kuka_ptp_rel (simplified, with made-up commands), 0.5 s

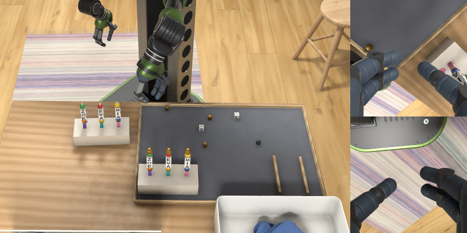R joints -20 -12 37 14 -63 10, 73 -199 641, 0 -1 -100, 100 0 0, 27, tips 0 -23 145, 12 22 147, -12 22 147. L joints 34 1 97 29 -71 131, 474 426 979, 0 0 -100, 98 -21 0, 20, tips 0 19 146, 12 -18 147, -12 -19 147. Torso joints 819. Base. Camera 1330 1181 2102, -54 -42 -73, -63 78 2

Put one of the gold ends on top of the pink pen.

R: GRIP(27.2)
L: PTP_REL {A1 16.99, A2 -1.49, A3 -4.48, A4 7.09, A5 -6.00, A6 -20.53}
L: GRIP(21.0)
